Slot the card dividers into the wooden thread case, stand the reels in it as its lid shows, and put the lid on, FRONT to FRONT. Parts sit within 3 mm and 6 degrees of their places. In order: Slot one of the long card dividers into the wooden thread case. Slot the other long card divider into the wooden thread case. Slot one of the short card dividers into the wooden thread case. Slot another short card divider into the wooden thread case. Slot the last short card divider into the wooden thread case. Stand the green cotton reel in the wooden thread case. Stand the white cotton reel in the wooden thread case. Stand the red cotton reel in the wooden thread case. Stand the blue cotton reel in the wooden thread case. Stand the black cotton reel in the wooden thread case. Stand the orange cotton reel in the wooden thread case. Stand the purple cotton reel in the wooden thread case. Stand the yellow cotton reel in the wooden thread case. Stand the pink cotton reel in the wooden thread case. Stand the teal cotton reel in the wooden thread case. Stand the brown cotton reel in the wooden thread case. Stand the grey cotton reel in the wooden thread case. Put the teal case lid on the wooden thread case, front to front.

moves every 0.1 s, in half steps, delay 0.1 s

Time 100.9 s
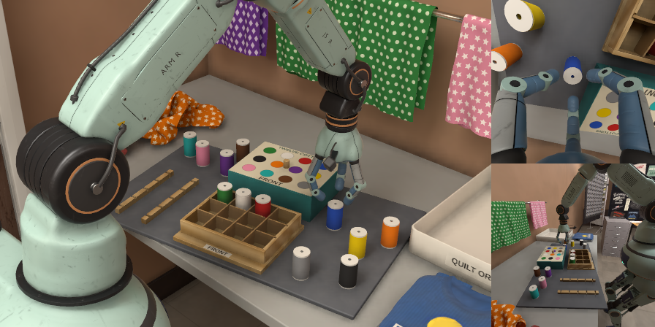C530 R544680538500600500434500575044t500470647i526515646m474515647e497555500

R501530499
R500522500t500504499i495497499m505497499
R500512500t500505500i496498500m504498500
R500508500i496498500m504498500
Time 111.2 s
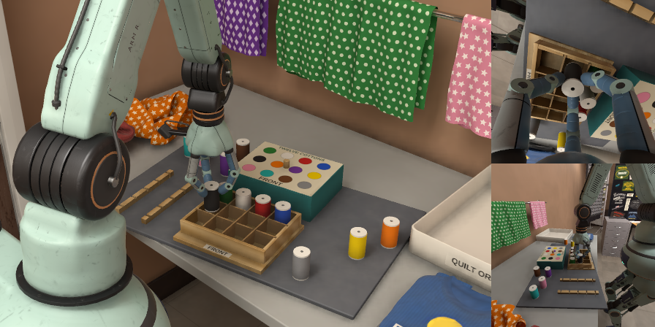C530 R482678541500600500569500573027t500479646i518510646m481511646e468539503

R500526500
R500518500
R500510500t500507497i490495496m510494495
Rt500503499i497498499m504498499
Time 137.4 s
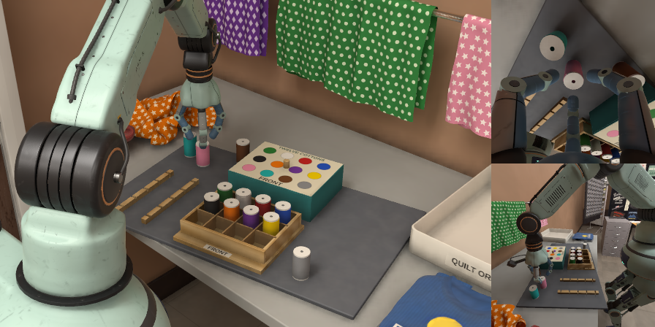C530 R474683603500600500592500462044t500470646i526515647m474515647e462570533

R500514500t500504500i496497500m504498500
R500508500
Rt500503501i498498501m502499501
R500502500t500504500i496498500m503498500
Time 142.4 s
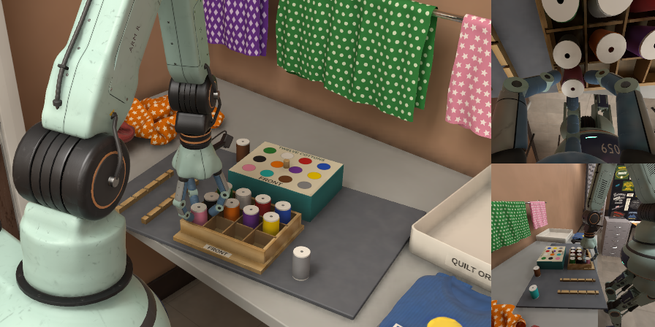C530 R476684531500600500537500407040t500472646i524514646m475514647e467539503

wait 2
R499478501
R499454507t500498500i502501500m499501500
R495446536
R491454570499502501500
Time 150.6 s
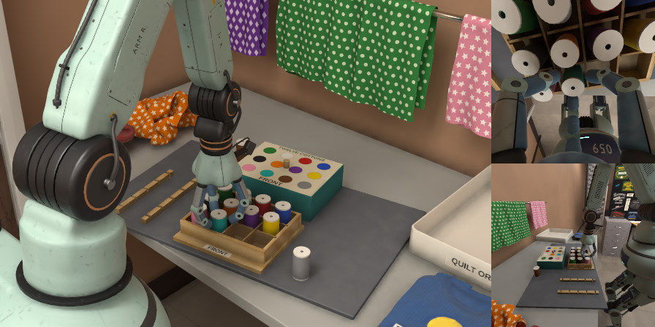C530 R486684525500600500529500404041t500471646i525514647m475514647e472539500

R500456506t500499500i501501500m499501500
R504446534
R510452566500496500500
R514468591500494500500i501501500m499500500
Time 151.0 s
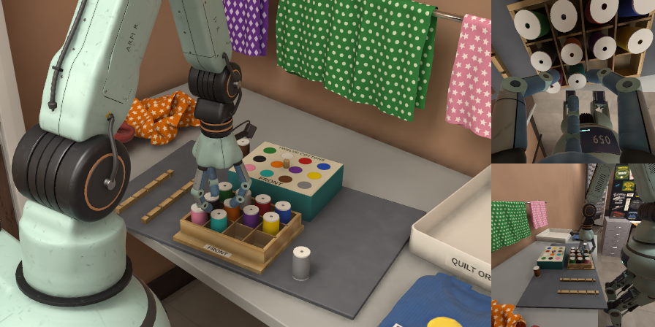C530 R487673532500600501530500405043t500470646i525514647m475515647e468534495

R515484603500492500500
R516496604500490500500
R517498607500488500500
R515500605500488500500
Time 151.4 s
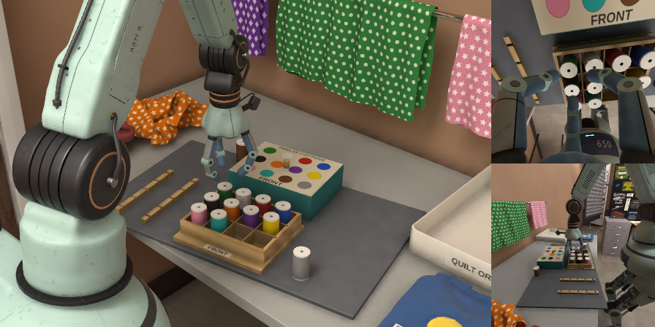C530 R490671555500600500537500407044t500470646i526515647m474515647e469541505

R515500605500488500500
R515500605501488499500
R516500604503488500500
R516502604503490500500
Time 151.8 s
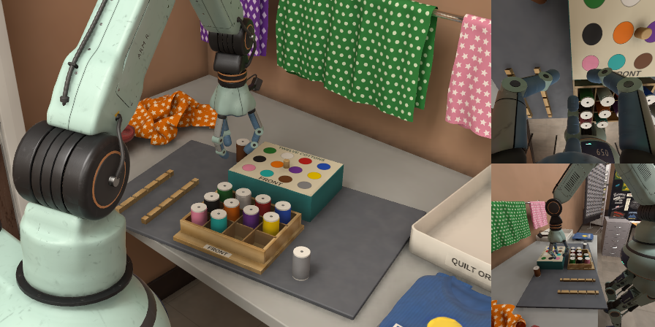C530 R494671578500600499545499411044t500470646i526515647m474515647e471552517

R515504603500490500500
R515510600501492499500
R514518594503492500500
R510526566503494500500
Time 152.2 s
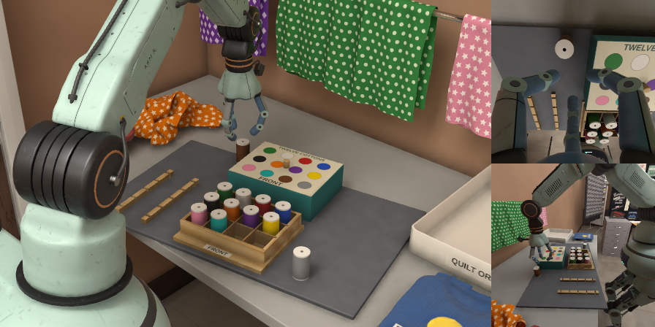C530 R497673599500600499551499414044t500470646i526515647m474515647e472568528

R508532539
R504520517
hold
hold
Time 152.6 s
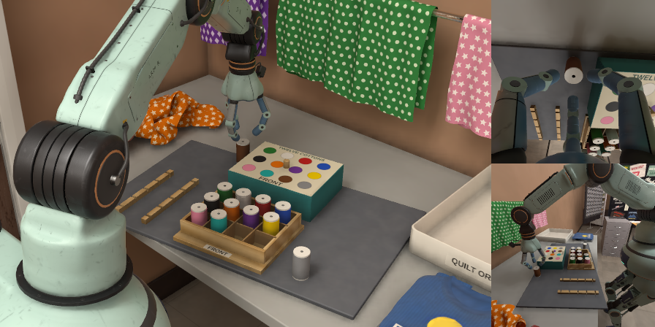C530 R498678605500600500552500415044t500470646i526515647m474515647e473575532

hold
R503514500
R503528500500498500500
R501532501
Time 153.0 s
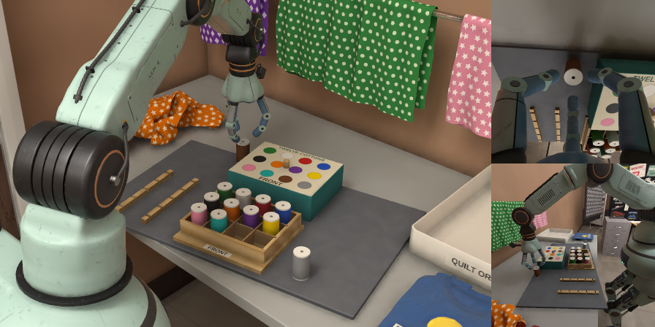C530 R498681605500600500552500415044t500470646i526515647m474515647e473576532

R501528501500500500500i499499500m501499500
R500522500t500504499i495497498m506497498
R500514500t500504500i496498500m504498500
R500508500t500504500i496498500m504498500
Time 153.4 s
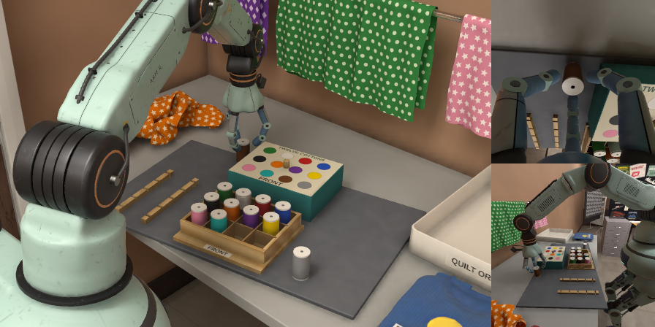C530 R498686605500600500552500415037t500473646i523513646m478513646e473579533

Rt500503501i497498501m503498501
Rt500504500i496498500m504498500
Rt500505500i496498500m504498500
Rt500505500i496497500m504497500
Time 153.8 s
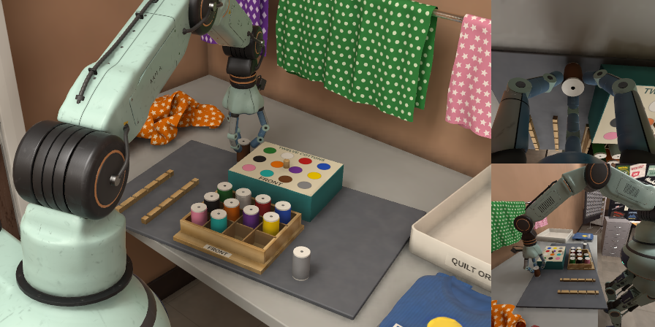C530 R498686605500600500552500415030t500477647i520512647m481512647e473580534

Rt500502499i498498499m503498499
R500498500t500505497i492495496m508495496
R499480499t500509495i487493493m513492493
R500456497t500511495i486492493m513492493
R499430489i487493494
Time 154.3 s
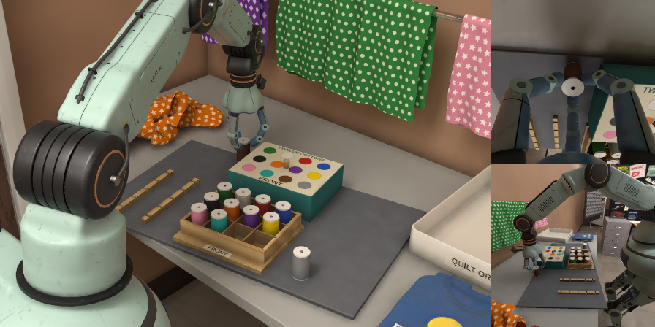C530 R498683605500600500552500415027t500478646i518511646m482510646e473576532

R499418477500502500500t500510496
R499418453500504500500
R499430429500506500500
R497454411499506501500
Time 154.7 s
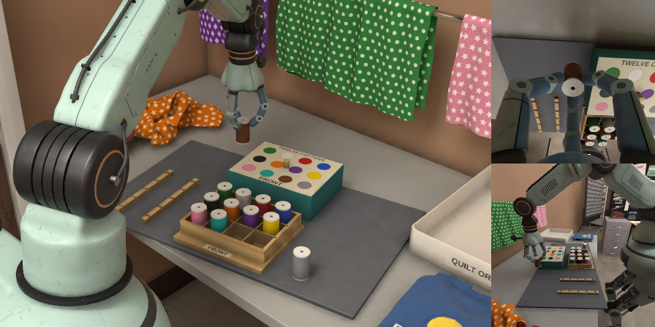C530 R498666597500600501551500414027t500478646i518511646m482510646e472560523

R497476402499508501500
R496490397497508500500
R498498395497508500500
R498500395500510500500
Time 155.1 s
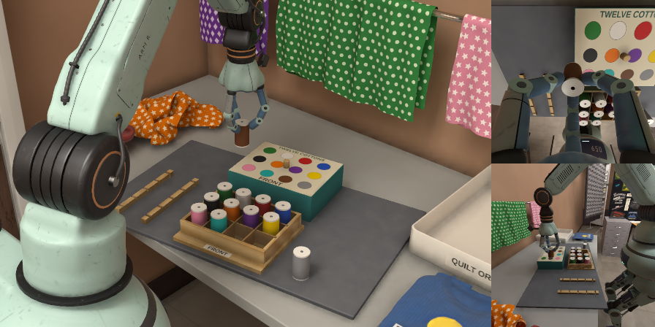C530 R497662576500600500546500411027t500478646i518511646m482510646e470545510

R498500395500510500500
R496500397497510500500
R498500398497510500500
R498500398499510501500
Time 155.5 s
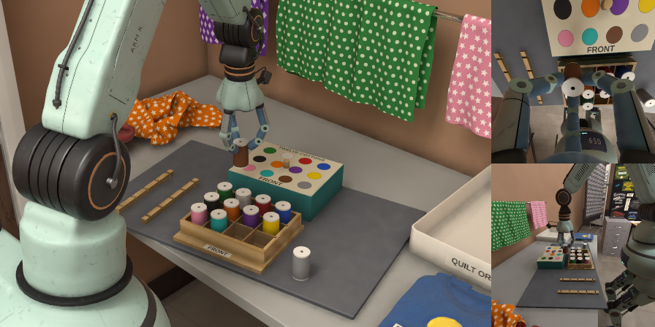C530 R497662553500600500539500408027t500478646i518511646m482510646e469536497

R498500395499510501500
R498502395499508499500
R497506400499508499500
R498528419497506500500
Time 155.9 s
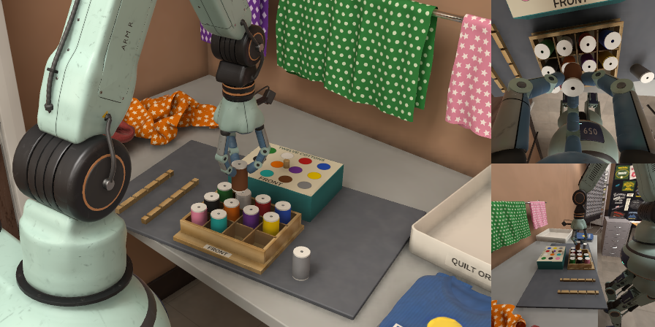C530 R496662531500600501533501405027t500478646i518511646m482510646e466529485

R498552439499506501500
R500558467
R501548490499502499500
R500526500
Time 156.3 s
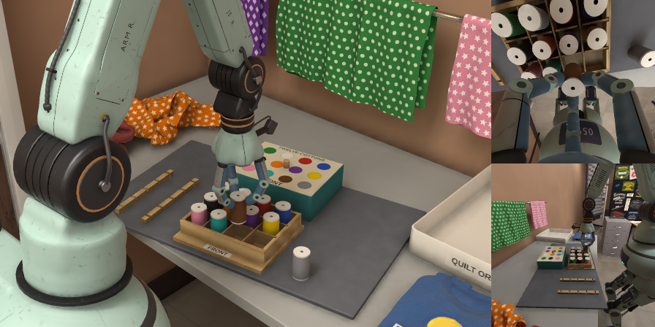C530 R496672519500600500529500404027t500478646i518511646m482510646e472532489

hold
R500500500
hold
hold
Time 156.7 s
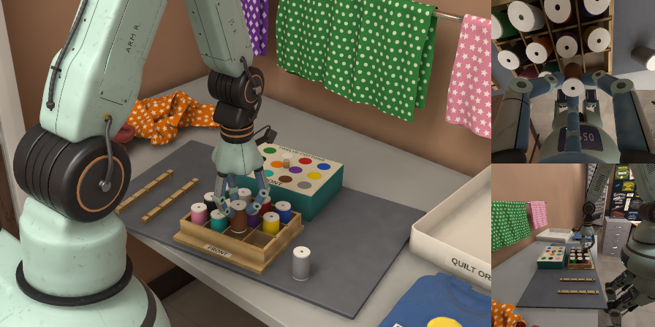C530 R496674519500600500529500404027t500478646i518511646m482510646e472533490

R500508500
R499518499
R499528499
R500532500
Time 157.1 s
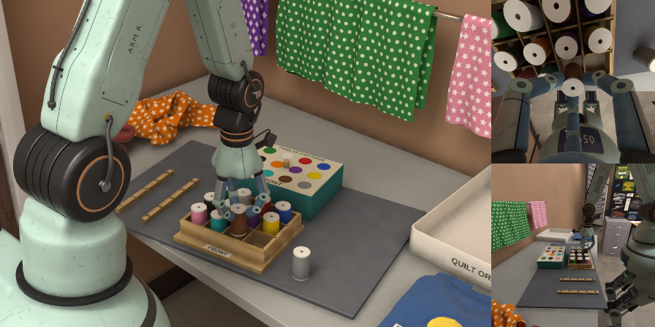C530 R496678519500600500529500404027t500478646i518511646m482510646e474535492

R500530500
R500524500
R500516500
R500510500t500507497i491494495m510495495
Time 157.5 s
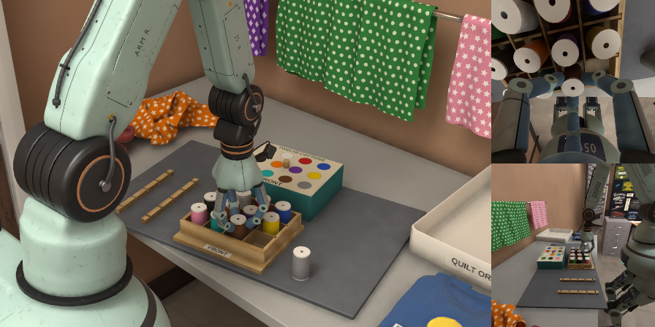C530 R496683519500600500529500404027t500478646i518511646m482510646e477539496

Rt500503499i497498499m503498499
Rt500499500i501501500m499501500
Rt500497500i503502500m497502500
Rt500495500i504502500m496502500
Ri503502500
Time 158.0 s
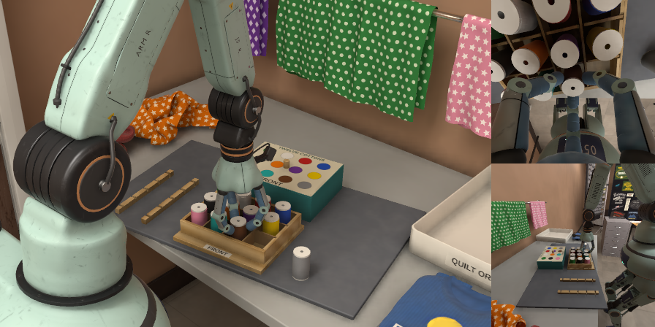C530 R496683519500600500529500404032t500476646i521512646m480512646e477539496

Rt500498500i503502500m496502500
Rt500499500
hold
hold
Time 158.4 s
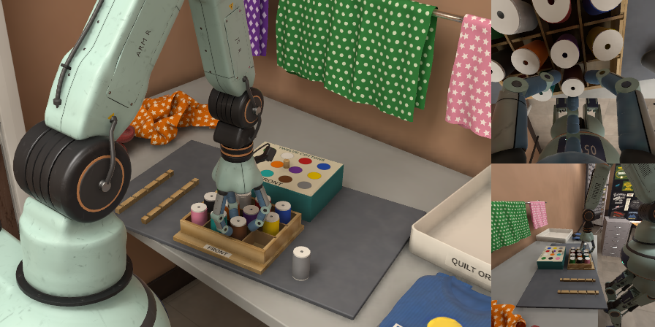C530 R496684519500600500529500404039t500472646i524514646m476514646e477539496

hold
R500476500
R506452497t500498500i502501500m498501500
R529444480
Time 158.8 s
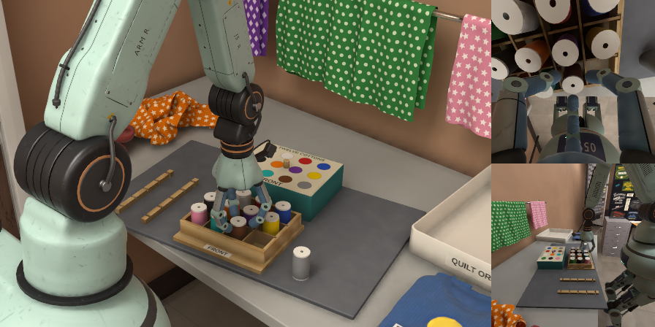C530 R496679519501600500529500404040t500472646i524514646m475514646e475536492

R558448460
R579468445
R588490442
R588508442
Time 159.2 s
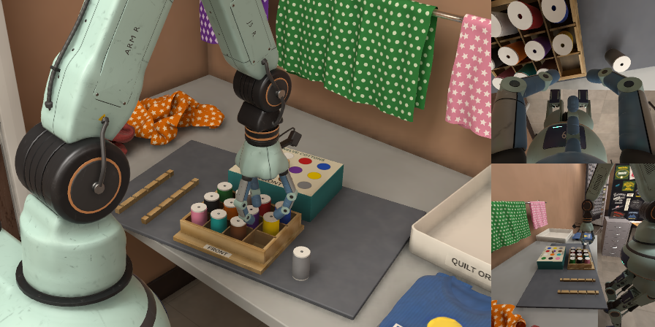C530 R511671509500600501529501404044t500470646i526515646m474515646e477533483

R584518444
R559528459
R534534474
R514524491
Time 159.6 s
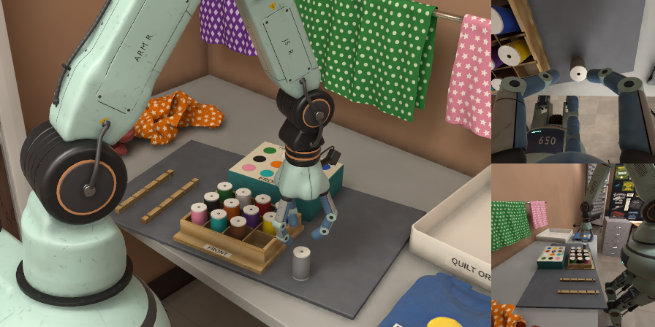C530 R524677500499600500529501404044t500470646i526515646m474515646e487537482

hold
hold
R499500499
R499502499
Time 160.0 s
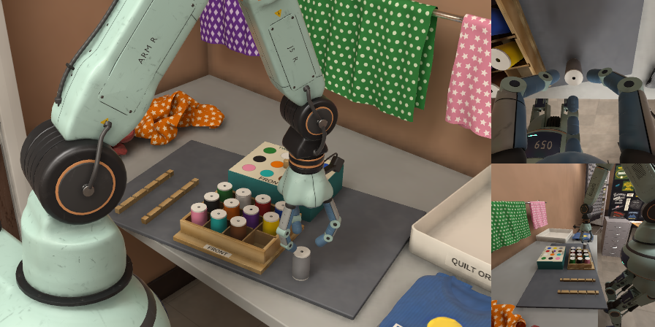C530 R525678500500600500529500404044t500470646i526515646m474515646e488538482

R499514499
R498526496
R498532496
R499528499
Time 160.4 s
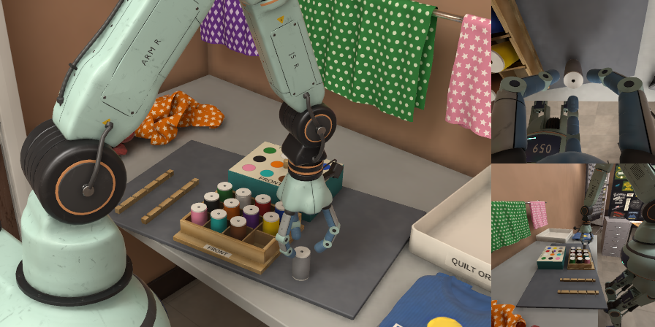C530 R525682499500600500529500404044t500470646i526515646m474515646e491541484

R500522500t500503499i496498499m504498499
R500512500t500504500i497498500m504498500
R500508500i497498501
R500504500t500503501i497498501m503498501
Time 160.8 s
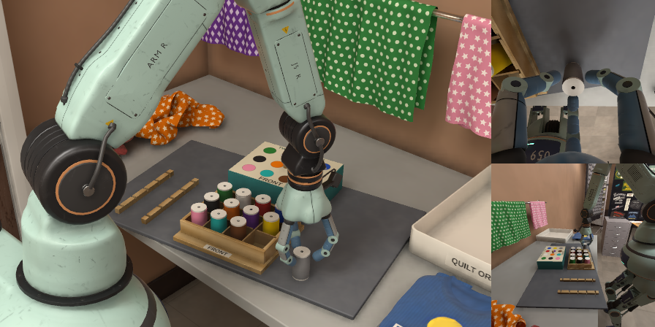C530 R525686499500600500529500404037t500474646i523513646m477513646e494543485

Rt500503501i497498501m503498501
Rt500504500i495497500m504498500
Rt500505500i495497500m505497500
Rt500505500i495497500m505497500
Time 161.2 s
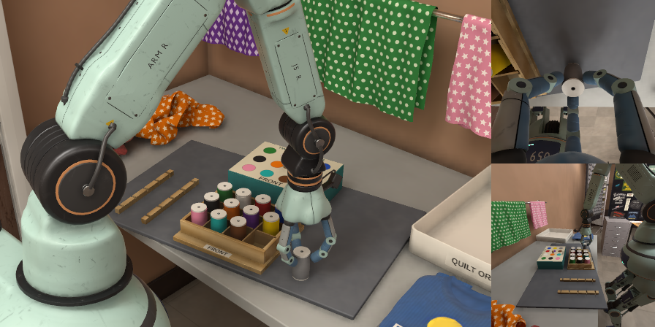C530 R525686499500600500529500404030t500477647i520511647m480511647e494543485

R500498500t500502499i496498498m503498498
R500482500t500505497i491495495m508495495
R497462500t500510495i486492492m513493492
R489440506t500511495i486492493m514493493
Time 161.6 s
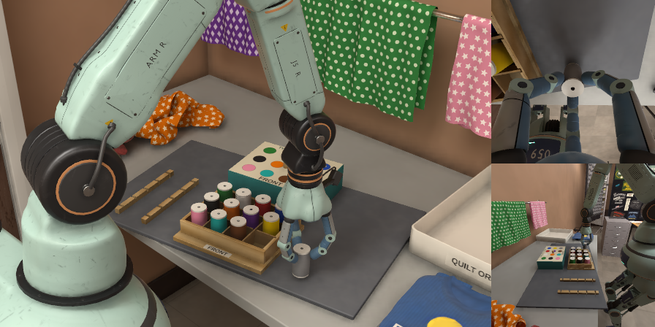C530 R524682499500600500529500404027t500478646i518510646m481510646e491540483

R478430515
R459440533
R440462548
R433488553
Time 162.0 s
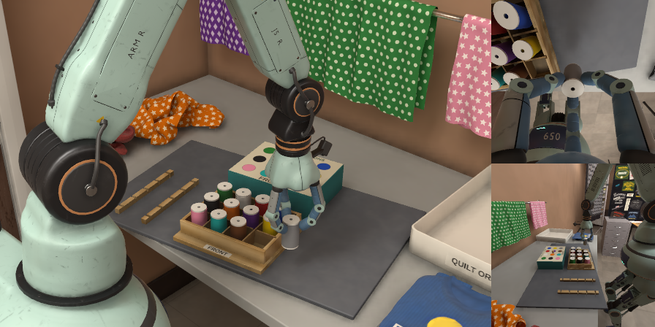C530 R516670505501600500529500404027t500479646i518510646m481510646e478532481

R437508548
R455522535
R474528520
R489518509
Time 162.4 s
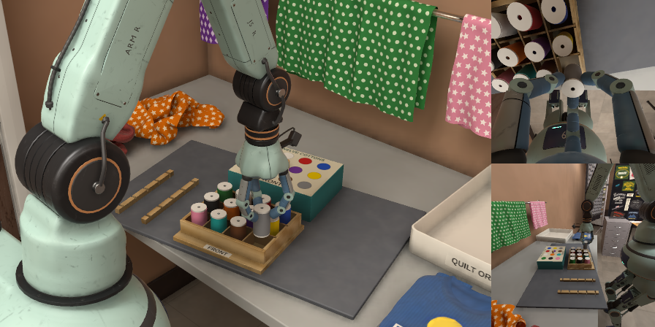C530 R506673513501600500529499404027t500479646i518510646m481510646e476533486

hold
R500500500
hold
R500502500
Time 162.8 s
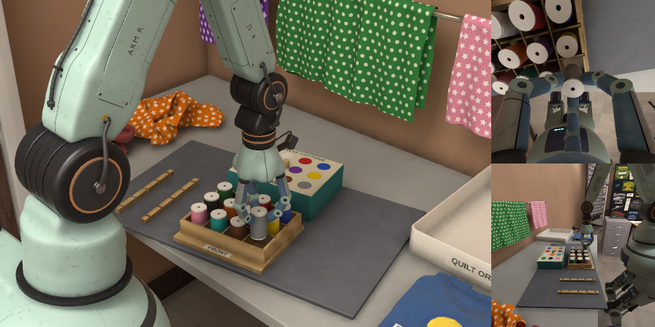C530 R505674513500600500529500404027t500479646i518510646m481510646e476534487

R500510500
R500520500
R500528500
R500530500
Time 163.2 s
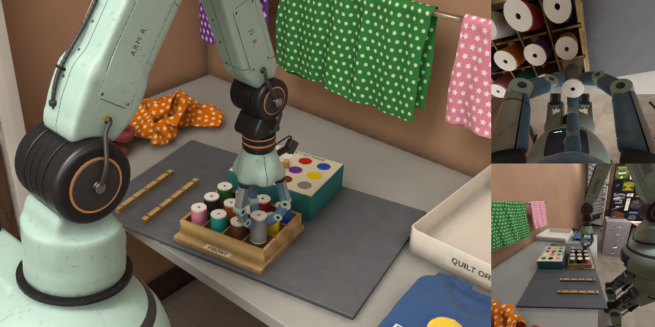C530 R505678514500600500529500404027t500479646i518510646m481510646e479536489

R500528500
R500524500
R500518500
R500510500t500508497i490494495m510495496
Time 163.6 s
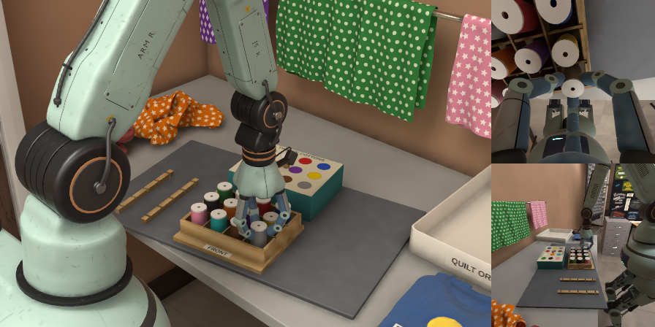C530 R505683513500600500529500404027t500479646i518510646m481510646e482539492

R500504500t500503499i496498499m504498499
Rt500499500i501501500m499501500
Rt500497500i503502500m497502500
Rt500495500i504502500m496502500
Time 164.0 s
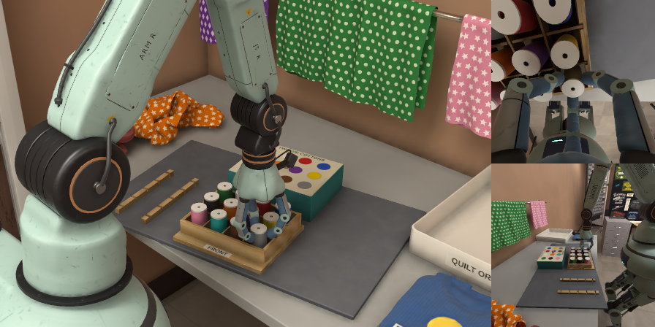C530 R505684513500600500529500404031t500477646i520511647m479511646e482540493

hold
Ri503502500
Rt500498500i502502500m499501500
Ri502501500m499501500
hold
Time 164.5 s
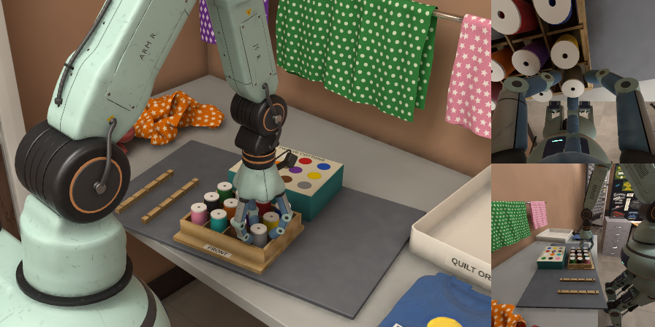C530 R505684513500600500529500404040t500472646i524514647m476514646e482540493

Rm499501500
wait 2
R500478500
R500454500t500504500i495498500m504498500
R500428500
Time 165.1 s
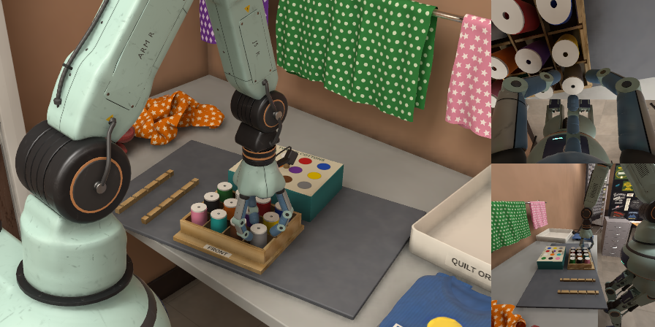C530 R505679514500600500529500404039t500472646i524514647m476514646e479536490

R502414504i495497500m504498500
R508412524t500499500i499499499m501500500
R514422547t500503499i495497498m505497498
R521454573t500503500i499499500m502499500
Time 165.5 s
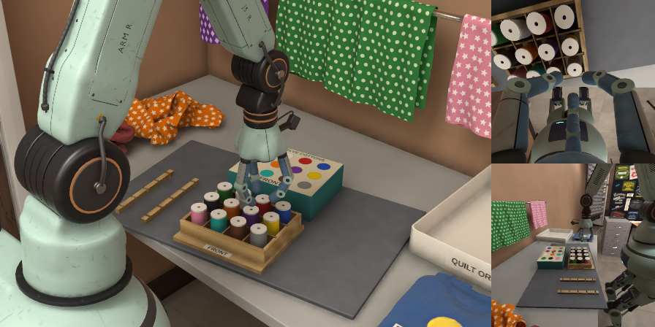C530 R507661519501600500529500404031t500475646i519511646m480512646e469529481

R526484591t500503499i495497498m504497498
R529498599t500506498i491495497m508495497
R529500599501500501500t500500501i499499500m501499500
R529502599t500503500i496498499m504498499
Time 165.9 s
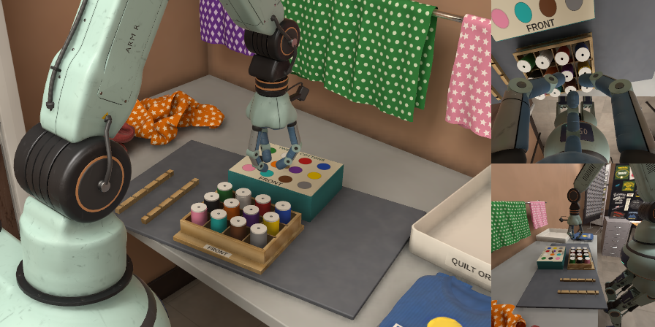C530 R513659539500600499529500404018t500481645i513507644m486508644e474535491

R527502598t500497502i506504503m495503503
R527506598i505503502
R527514595
R525534585
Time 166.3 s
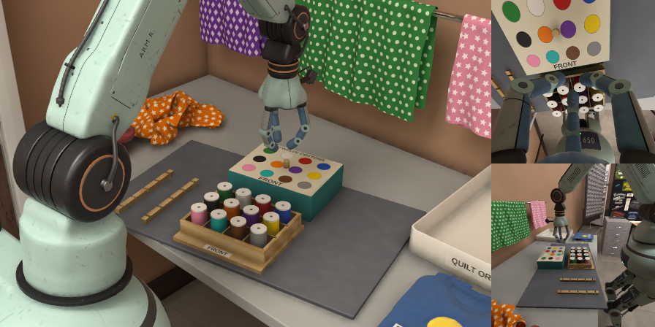C530 R519660561500600499529500404026t500478647i518510646m482510647e479545504

R519552568
R512554540
R506546517
R502526504
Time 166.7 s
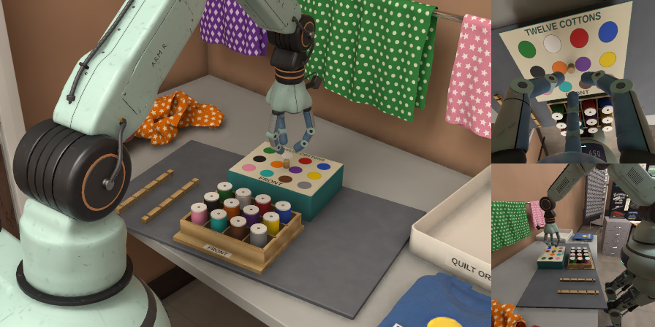C530 R522671571500600500529500404027t500478647i518511647m481511647e484556513

hold
hold
hold
hold
R499512501
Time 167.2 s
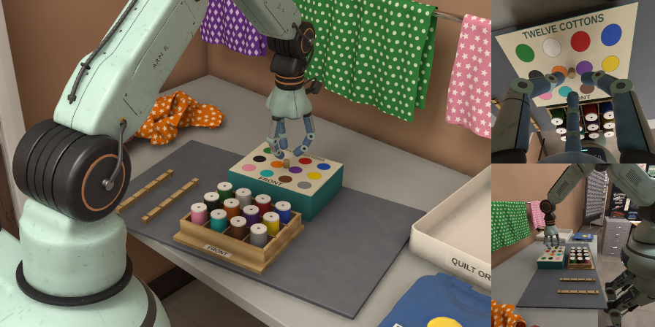C530 R522672571500600500529500404028t500478647i518511647m481511647e484556513

R499526504
R499534504
R499532501t500504500i497498500m503498500
R500524500t500506498i493496497m507496497
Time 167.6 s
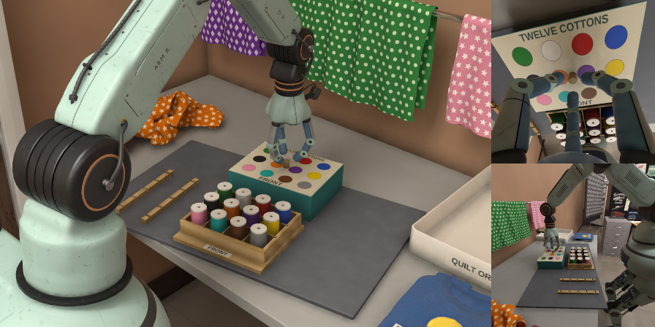C530 R522677571500600500529500404027t500478647i518511647m481511647e485560515

R500514500t500504500i497498500m503498500
R500506500t500507497i491495496m510495495
Rt500499501i502501501m499501501
Rt500504498i495497497m506497497
